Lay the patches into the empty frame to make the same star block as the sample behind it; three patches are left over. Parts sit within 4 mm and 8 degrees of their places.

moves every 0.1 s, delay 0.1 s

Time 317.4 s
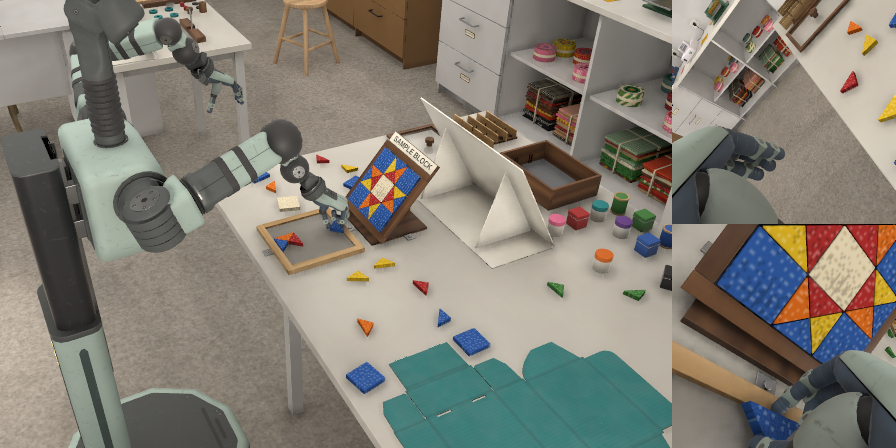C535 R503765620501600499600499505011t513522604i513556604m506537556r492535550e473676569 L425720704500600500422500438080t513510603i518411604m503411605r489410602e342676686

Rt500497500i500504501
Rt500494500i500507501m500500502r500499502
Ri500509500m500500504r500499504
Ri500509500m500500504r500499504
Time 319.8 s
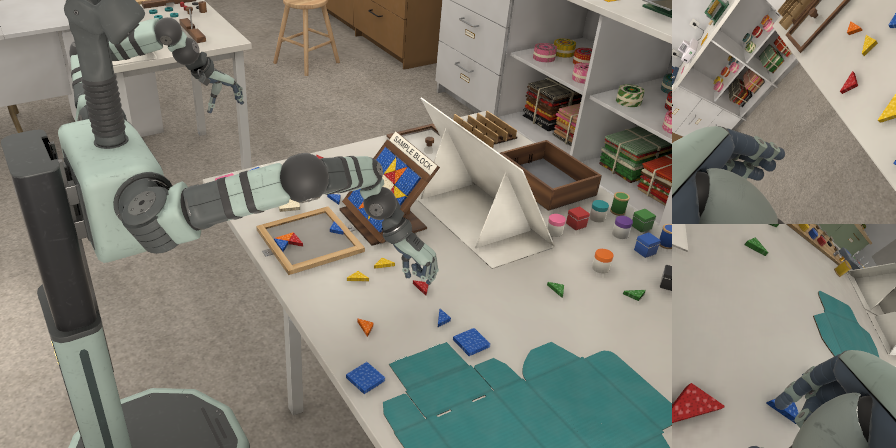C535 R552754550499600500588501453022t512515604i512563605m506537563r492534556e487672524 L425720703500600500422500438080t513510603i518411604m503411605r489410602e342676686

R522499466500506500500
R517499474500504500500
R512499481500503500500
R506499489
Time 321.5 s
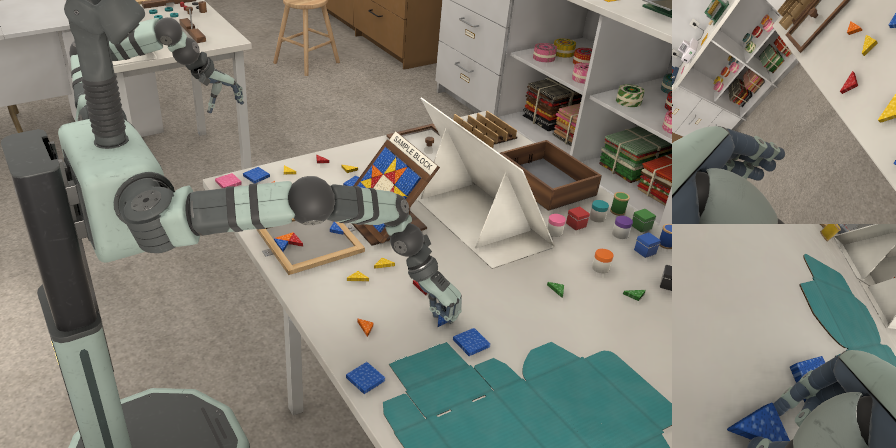C535 R562768537499600500583501444011t512522604i512556605m506537562r492534556e490683525 L425720703500600500422500438080t513510603i518411604m503411605r489410602e342676686

Rt501505499i501496499
Rm500500497r500500498
Rm500500497r500500498
R499498499i500496499r500500498
R499488499500499500500m500500498
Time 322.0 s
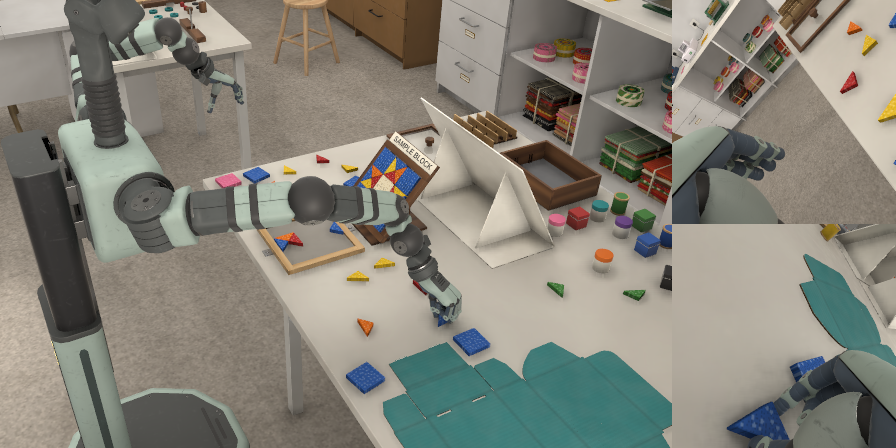C535 R562767537499600500583501444010t513523604i513556605m506537558r492534552e490683525 L425720703500600500422500438080t513510603i518411604m503411605r489410602e342676686

R497476501500497500500t500505499r500501498
R488470509500489499500i501495499
R477472518500481499500e492474475
R467481525500473500500e491479470
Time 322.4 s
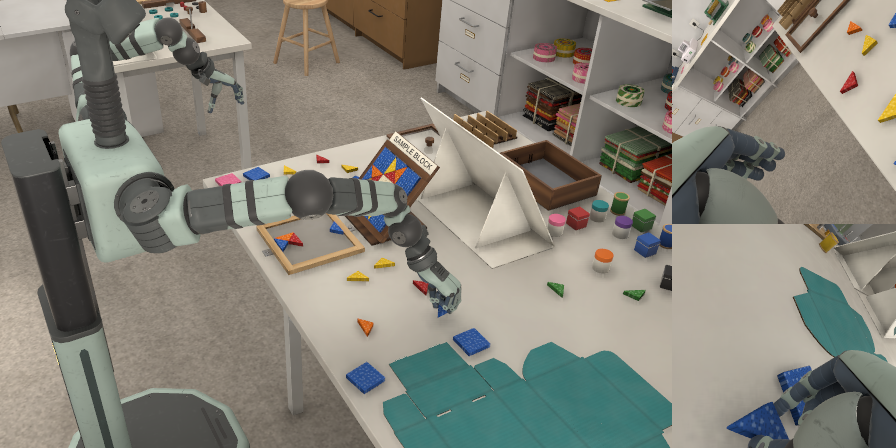C535 R560760539500600500587500451010t513523604i513556605m506537557r492535550e489677521 L425720703500600500422500438080t513510603i518411604m503411605r489410602e342676686

R462491531500467500500
R461498532500464500500
R462500531500464500500
R464500530500464501500
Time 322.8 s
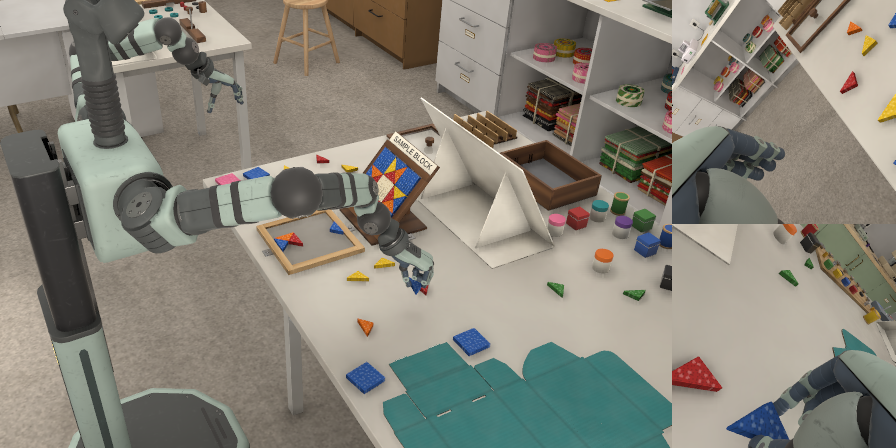C535 R543755553500600500600500500010t513523604i513555605m506537556r492535550e484668506 L425720703500600500422500438080t513510603i518411604m503411605r489410602e342676686

R464500530500463501500
R465500529500463500500
R465499528500464500500e498504489
R465499528500464501500
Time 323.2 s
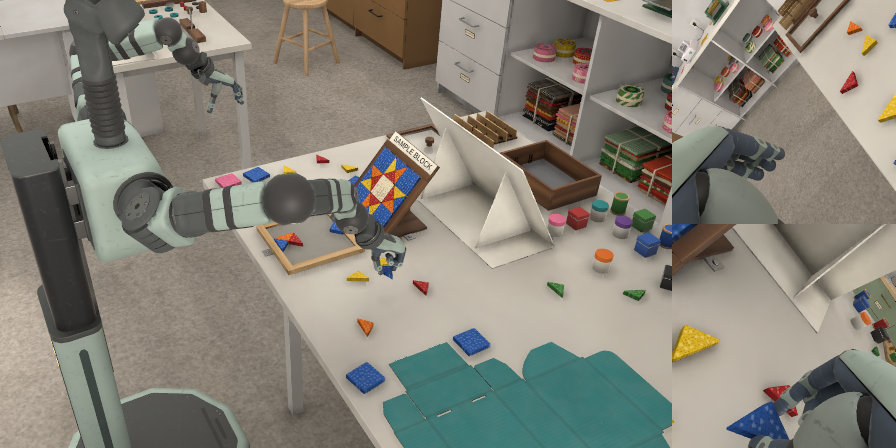C535 R530755565500600499589500546010t513523604i513555605m506537556r492535550e482668501 L425720703500600500422500438080t513510603i518411604m503411605r489410602e342676686

R465500529500464501500
R464501530500463501500
R462500531500463500500
R461500532500464500500
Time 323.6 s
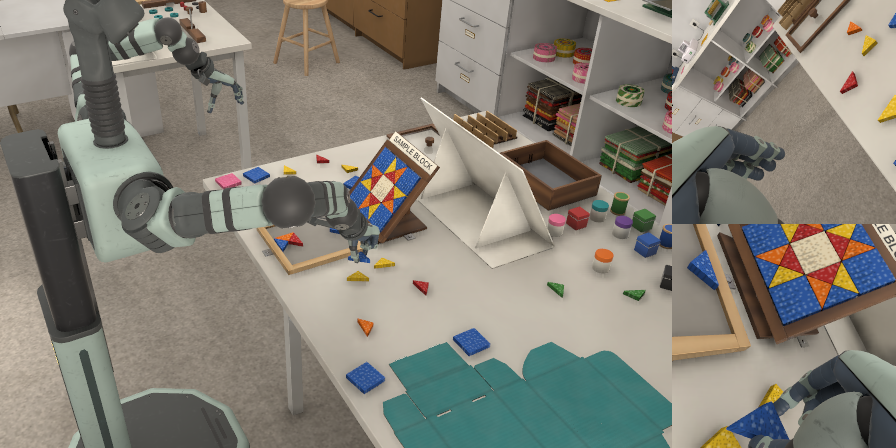C535 R515755578499600499553501585010t513523604i513555605m506537556r492535550e482668501 L425720703500600500422500438080t513510603i518411604m503411605r489410602e342676686

R460501533500465500500
R463504530500470501500
R470508525501477501500e507506524
R482513514501487501500e507511516
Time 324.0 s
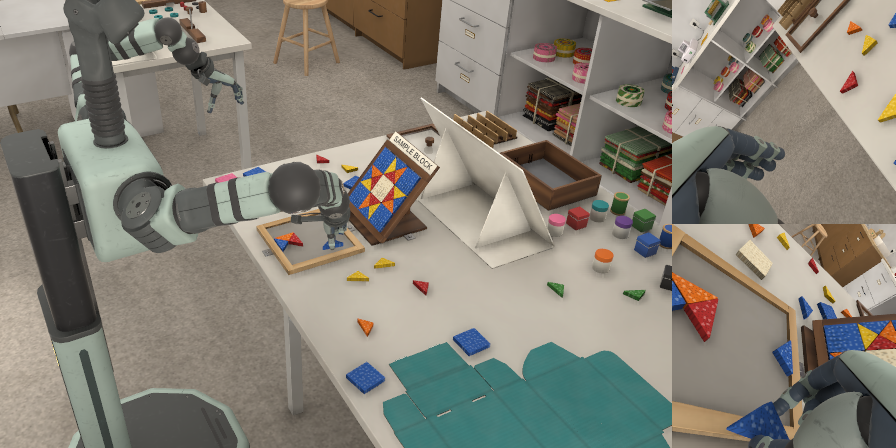C535 R498756593500600499501501600010t513523604i513555605m506537556r492535550e485668514 L425720704500600500422500438080t513510603i518411604m503411605r489410602e342676686

R493516504500495500500e506513509
R500512498500499500500e503508505
hold
hold
